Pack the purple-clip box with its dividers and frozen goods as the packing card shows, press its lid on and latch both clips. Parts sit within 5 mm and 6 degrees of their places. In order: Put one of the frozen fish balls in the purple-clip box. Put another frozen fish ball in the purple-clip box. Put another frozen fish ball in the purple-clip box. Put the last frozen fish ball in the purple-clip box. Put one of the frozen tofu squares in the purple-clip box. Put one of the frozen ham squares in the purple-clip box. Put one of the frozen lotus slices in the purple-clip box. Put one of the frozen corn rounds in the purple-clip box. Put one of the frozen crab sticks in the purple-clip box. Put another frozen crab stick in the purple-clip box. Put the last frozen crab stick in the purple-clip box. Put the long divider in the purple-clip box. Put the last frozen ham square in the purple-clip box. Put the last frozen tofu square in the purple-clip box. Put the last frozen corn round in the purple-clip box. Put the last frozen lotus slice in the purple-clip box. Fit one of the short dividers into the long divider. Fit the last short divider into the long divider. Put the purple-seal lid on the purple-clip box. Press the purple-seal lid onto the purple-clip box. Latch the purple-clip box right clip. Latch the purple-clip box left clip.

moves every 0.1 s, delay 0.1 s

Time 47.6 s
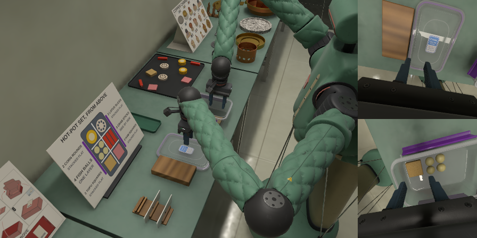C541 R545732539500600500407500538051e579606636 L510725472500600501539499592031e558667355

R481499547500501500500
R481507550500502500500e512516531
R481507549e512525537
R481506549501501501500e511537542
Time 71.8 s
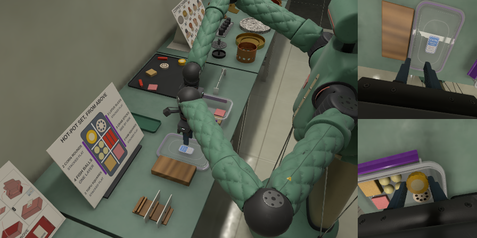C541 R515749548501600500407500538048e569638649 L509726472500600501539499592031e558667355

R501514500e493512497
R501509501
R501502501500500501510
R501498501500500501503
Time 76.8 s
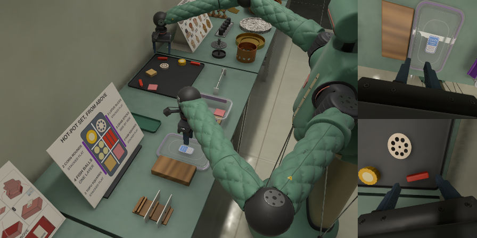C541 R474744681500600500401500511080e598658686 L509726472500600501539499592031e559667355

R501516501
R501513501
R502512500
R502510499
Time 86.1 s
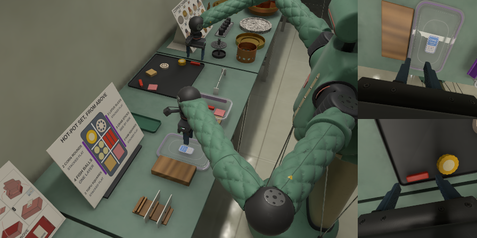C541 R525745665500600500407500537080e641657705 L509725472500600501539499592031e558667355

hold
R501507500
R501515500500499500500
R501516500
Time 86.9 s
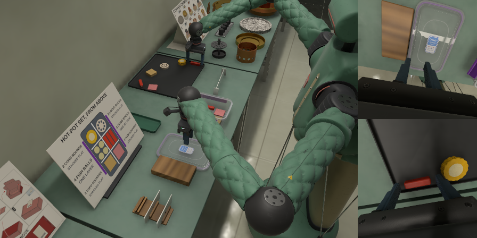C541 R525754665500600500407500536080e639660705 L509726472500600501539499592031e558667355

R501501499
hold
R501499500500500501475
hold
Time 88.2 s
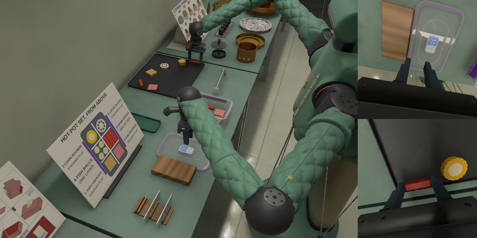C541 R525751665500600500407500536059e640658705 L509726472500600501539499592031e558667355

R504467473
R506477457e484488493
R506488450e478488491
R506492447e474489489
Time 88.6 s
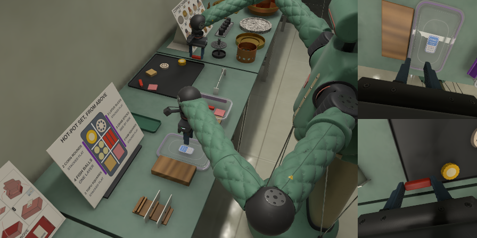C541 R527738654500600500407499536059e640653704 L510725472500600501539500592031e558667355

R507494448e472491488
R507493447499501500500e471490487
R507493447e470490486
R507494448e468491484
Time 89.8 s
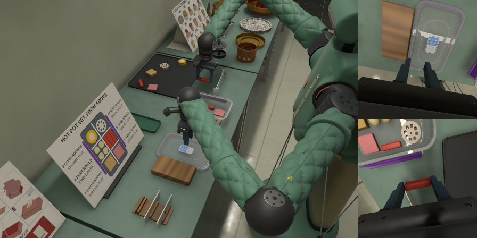C541 R534731584500600501407500537059e603637682 L509726472500600501539499592031e558667355

R507494449e464493467
R507496452e467491467
R506502464
R504509478
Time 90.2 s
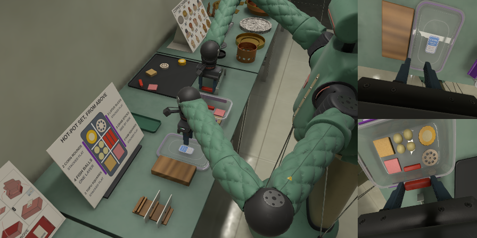C541 R536729561500600501407500538059e588633668 L509726472500600501539499592031e558667355

R503508491
hold
hold
hold
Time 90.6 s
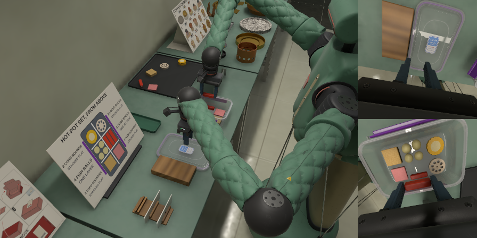C541 R537732555500600500407500538059e583634664 L509726472500600501539499592031e558667355

hold
hold
R501498501
R501498502
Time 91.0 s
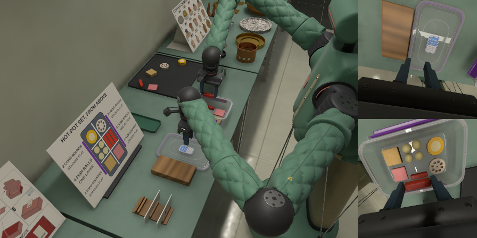C541 R537732555500600500407500538059e583634664 L509726472500600501539499592031e558667355

hold
hold
hold
R501509499
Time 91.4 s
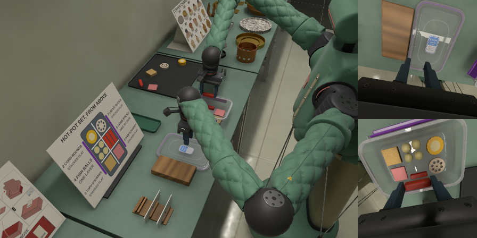C541 R537732555500600500407500538059e584633664 L509726472500600501539499592031e558667355

R500521498
R500530498e486518494
R500533499e486519494
R501529500e488519495
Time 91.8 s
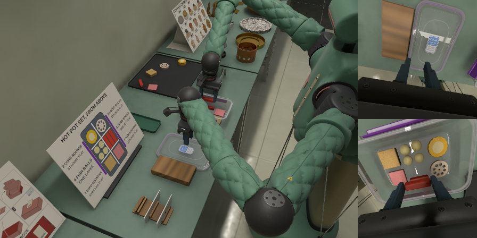C541 R536740554500600500407500538059e580638663 L509726472500600501539499592031e558667355

R501524500e490517497
R502518502e493514499
R502515503e494512498
R502508502
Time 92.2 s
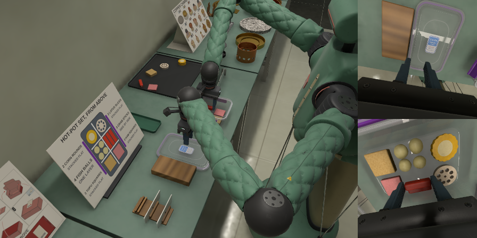C541 R536752555500600500407500538059e577644662 L509726472500600501539499592031e558667355

R501501501500500500510
R501498501500500500505
hold
hold
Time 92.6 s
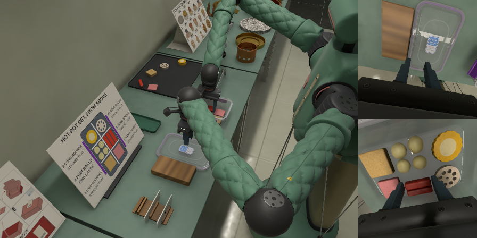C541 R536754555500600500407500538069e576645662 L509726472500600501539499592031e558667355

hold
hold
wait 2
R501488501 L497499511500505500540
R501476501 L492500522500510500540
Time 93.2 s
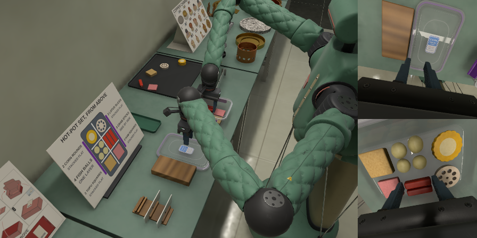C541 R537753555500600500407500538064e576645662 L509726472500600501540499592031e558667355

R501465501 L488501530499514500540
R502457502e511481504 L485502535500518501540
R505455511e518480510 L484503539500519501520e466495536
R510461521500499500464e525485519 L484502539500519500500e467495538
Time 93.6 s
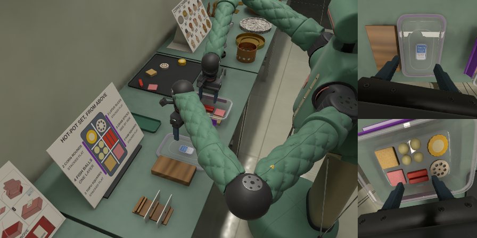C541 R537737556500600500407500538064e581638664 L503727486500600500561500580080e547666365

R514480534e530498529 L485501538500519500500
R516494544500499500500e534507534 L484503539500519500500
R518503548500498500500e536512535 L483503539500519501500
R518505547e537513533 L484502538501519501500
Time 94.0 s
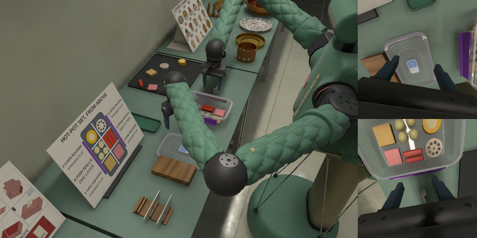C541 R542730572500600500407500536064e596634676 L496729503501600500581500559080e534664381

R518505547500499500500e539515531 L484502537501519500500
R519505547500499500500e542516530 L484502537500519500500
R518505547500498500500e543517529 L484502539500519501500
R518505547e543518526 L484502539501519501500
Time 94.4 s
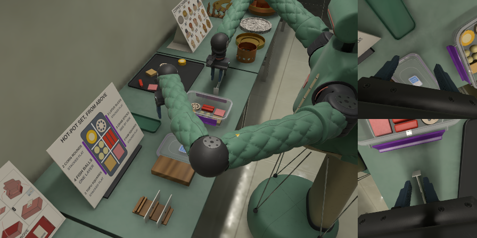C541 R550733592499600499406500534028e616640691 L488731520501600500594499533080e525664397

R518505547501499500500e544519524 L483502538501519501500
R516506543501499500500e540520520 L483503536500519500500
R512510530e525516512 L484503536500519500500
R507514516e509511505 L484503536501518501500
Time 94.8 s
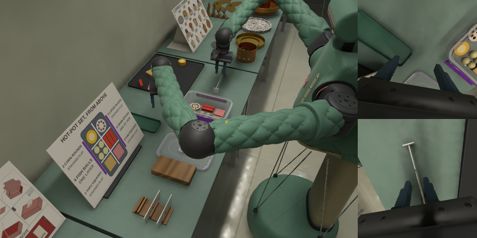C541 R557737612499600499405500532028e637648702 L481732537501600500600499504080e517665414

R503509506 L483503535501518501500
R501501500 L483503535500519500500
L483502536500519500500
L484502536501519501500
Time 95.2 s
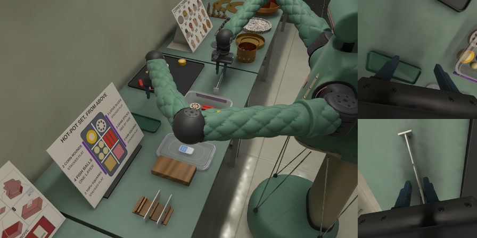C541 R558740615500600500405500532028e642651704 L473734554501600500597499475080e512667431

L484501537501519501500
L484502537500519501500
L483503537500519501500
L483503536501519501500
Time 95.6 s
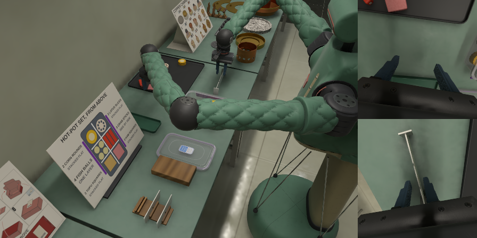C541 R559740615500600500405500532028e642650704 L465736570500600500585499448080e509669449

L483502536501519501500
L484502536500519501500
L484502536500519500500
L484502536501518500500
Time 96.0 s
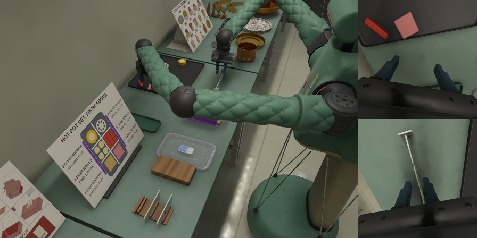C541 R559740615500600500405500532028e641650704 L458738587500600500566499425080e509672469

L484502536501518501500
L483502537500519501500
L483502535500519501500
L484503534501518501500
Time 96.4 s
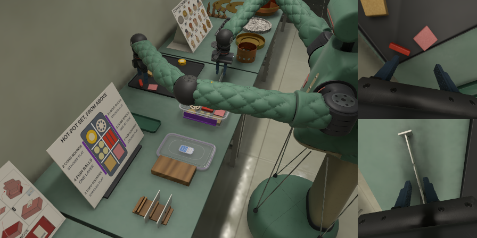C541 R559740615500600500405500532028e641650704 L450739604501600500543499410080e512675490

L489508526501514501500
L494512514500508501500
L496508505
L499502500500501501500
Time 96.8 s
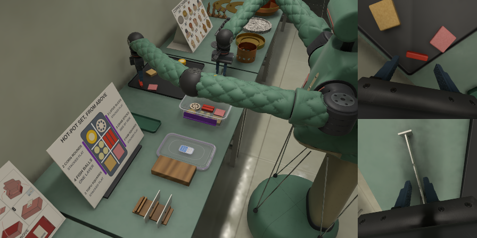C541 R559740615500600500405500532028e641650704 L446744614501600500526499403080e518679509

hold
hold
hold
hold
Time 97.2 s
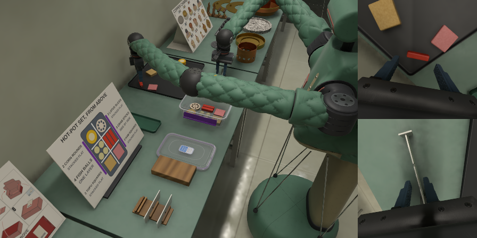C541 R559740615500600500405500532028e641650704 L445744614500600500525500403080e518680510

hold
R500498498 L502498498
hold
hold
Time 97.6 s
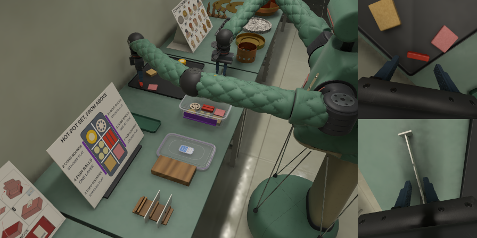C541 R558740615500600500405500532028e641650704 L445744615500600500525500403080e518680510

hold
L501507498
R501499498 L501515498
L501516498
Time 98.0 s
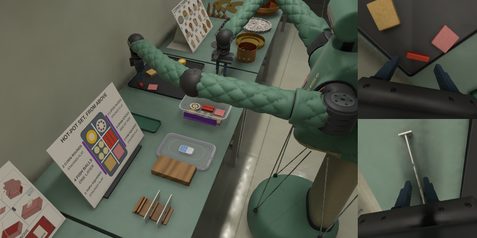C541 R558740615500600500405500532028e641650704 L445747614500600500525500403080e518680510

L500512499
R501498499 L501511499
L502510499
L502505498
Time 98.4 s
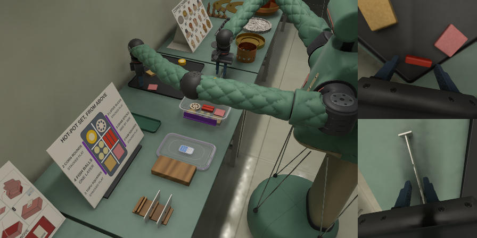C541 R558740615500600500405500532028e641650704 L445753614500600500525500403080e519684511

hold
L501498498
L501498498501499501475
hold
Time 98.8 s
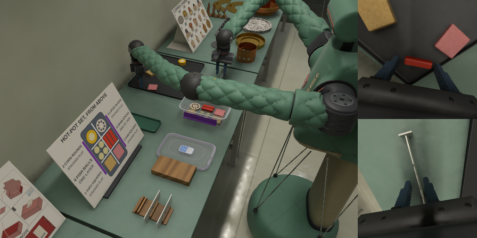C541 R558740615500600500405500532028e641650704 L445754614500600500525500403080e519685511

L501498498500500500500
L502498499
hold
hold
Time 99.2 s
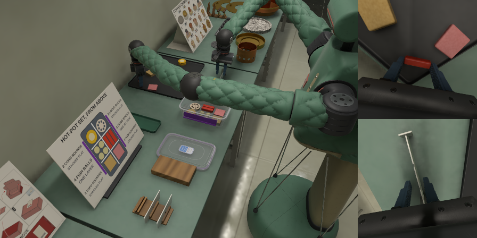C541 R558740615500600500405500532028e641650704 L445754614500600500526500403059e519685510

L501497498500500500495
L501490499
L502480498
L506467496500499500500
L511459492500497500500
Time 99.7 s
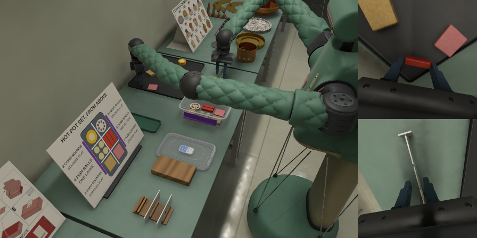C541 R558740615500600500405500532028e641650704 L445750614500600500526500403058e518683510

L522465483501494500500
L535478474500490500500e488487461
L541488469500488499500e489491457
L544492469500487499500
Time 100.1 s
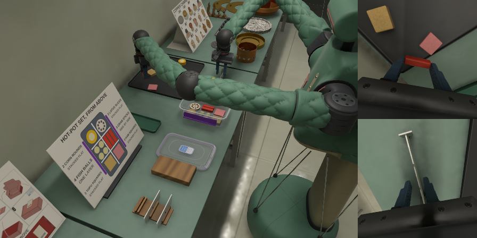C541 R559740615500600500405500532028e641650704 L455737608499600500535501406058e513674494

L544494469500487499500
L544495470500488498500
L545495469500487499500
L545494469500487499500
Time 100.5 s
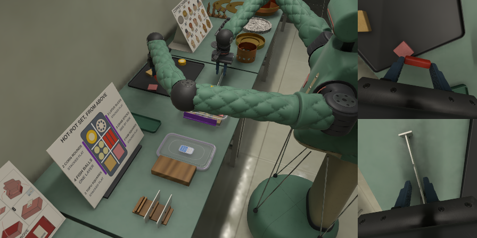C541 R559740615500600500405500532028e641650704 L473734595499600500552501414058e510669472

L544494469500487499500
L544494469500487499500e501495470
L545494469500487499500
L545494470499487499500
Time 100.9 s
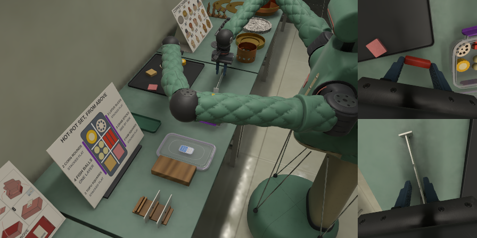C541 R558740615500600500405500532028e641651704 L492732581499600501568501426058e509666455

L544495469499487499500
L543495469500487499500
L544495469500487499500
L544494469500488499500e504496477
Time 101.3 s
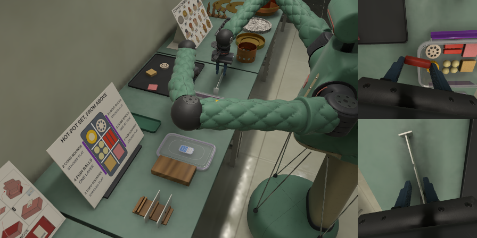C541 R558740615500600500405500532028e641651704 L511730568499600501581501441058e511663441

L544494469500488499500e505494478
L543496470500487499500
L532504478499490499500
L520509487499495499500
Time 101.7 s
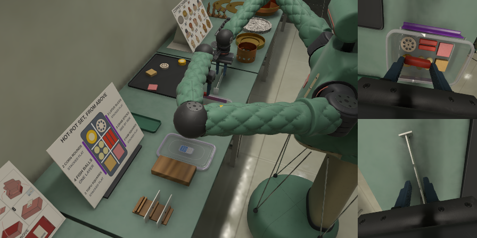C541 R559740615500600500405500532028e641651704 L530728555499600501590501457058e513660430

L509508494500498499500
L503503497500499500500
hold
hold
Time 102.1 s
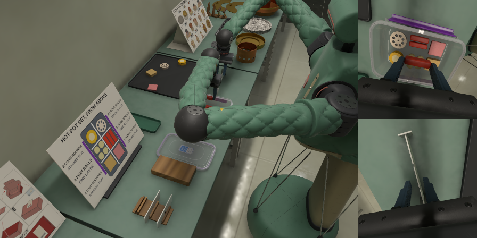C541 R558740615500600500405500532028e641651704 L535731551500600500592500462058e514662428

hold
hold
L500499498
hold
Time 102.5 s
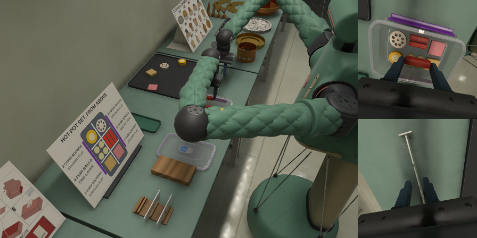C541 R558740615500600500405500532028e641651704 L535731551500600500592500462058e514662428

L500499498
hold
hold
hold
L501509498
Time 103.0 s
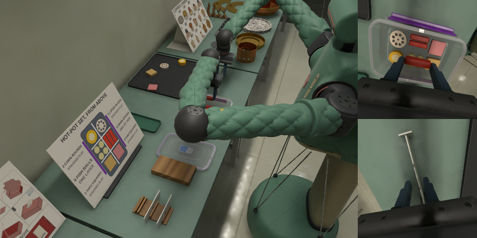C541 R558740615500600500405500532028e641651704 L535732551500600500592500462058e514662428

L500521498
L499530498
L499533498
L501530498e497518502
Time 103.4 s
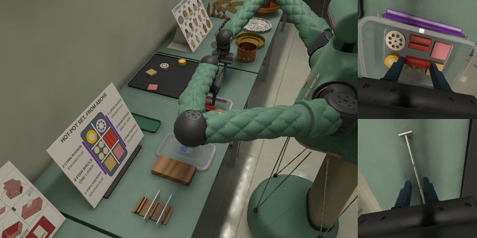C541 R558740615500600500405500532028e641651704 L534742551500600500592500462058e513667428

L501524499e498514505
L502519500e498512505
L502515501
L501506501
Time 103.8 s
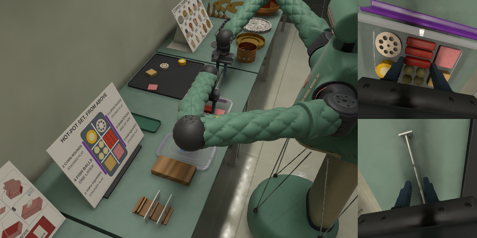C541 R559740615500600500405500532028e641651704 L535753551500600500592500462058e512673429

L501502499500500500510
L501499499500500500505
hold
hold
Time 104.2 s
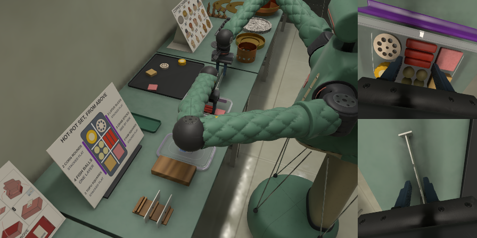C541 R558740615500600500405500532028e641650704 L535754551500600500592500462068e512674430

hold
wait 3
R501507499500499500500 L501487499
R501515500 L501474499
R501515500 L501461499
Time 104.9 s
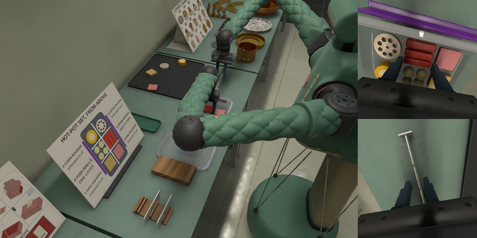C541 R558742615500600500405500532028e641651704 L535752551500600500592500462063e512673430

R501513499 L500453497500499500500e503476496
R501512499 L496452489500494500500
R502510498e493511500 L492461481500489500467
R501505498e494510500 L489476474500485500500
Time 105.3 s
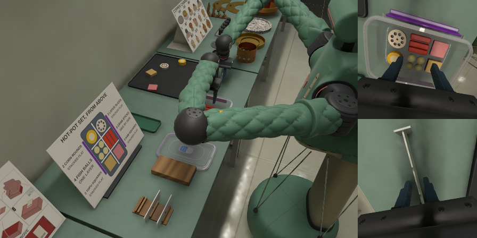C541 R559749615500600500405500531028e639654704 L534734549500600500594500466063e514663426

R500501499500500500472 L486489470500483500500
L485495468500482500500
R501497499 L486497469500482500500
R501489499 L487496469500482500500
